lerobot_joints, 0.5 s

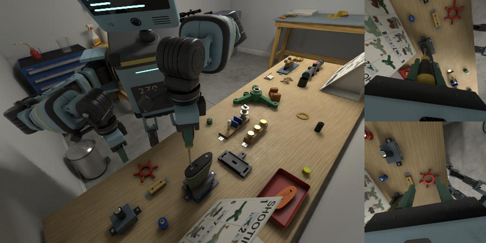R joints 108 42 -75 109 92 -103 132, 458 -189 181, 0 0 -100, -90 -43 1, 52. L joints 140 3 -110 54 -56 93 127, 574 31 303, 0 -1 -100, -99 17 0, 29. Torso joints 451. Base. Camera 874 -31 619, -75 13 -65, 25 96 -9
{"right_j1.pos": 108.1, "right_j2.pos": 42.0, "right_j3.pos": -75.1, "right_j4.pos": 109.4, "right_j5.pos": 92.2, "right_j6.pos": -103.1, "right_j7.pos": 131.8, "right_grip.pos": 47, "left_j1.pos": 139.8, "left_j2.pos": 2.7, "left_j3.pos": -110.1, "left_j4.pos": 53.8, "left_j5.pos": -56.0, "left_j6.pos": 92.8, "left_j7.pos": 127.2, "left_grip.pos": 26, "t1.pos": 450.6, "forward.pos": 0.0, "left.pos": 0.0, "turn_left.pos": 0.0}

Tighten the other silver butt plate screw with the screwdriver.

{"right_j1.pos": 108.1, "right_j2.pos": 41.9, "right_j3.pos": -75.1, "right_j4.pos": 109.2, "right_j5.pos": 92.2, "right_j6.pos": -103.1, "right_j7.pos": 131.7, "right_grip.pos": 48, "left_j1.pos": 139.2, "left_j2.pos": 2.9, "left_j3.pos": -110.3, "left_j4.pos": 54.5, "left_j5.pos": -56.2, "left_j6.pos": 91.9, "left_j7.pos": 128.0, "left_grip.pos": 0, "t1.pos": 450.4, "forward.pos": -0.1, "left.pos": -0.1, "turn_left.pos": 0.0}
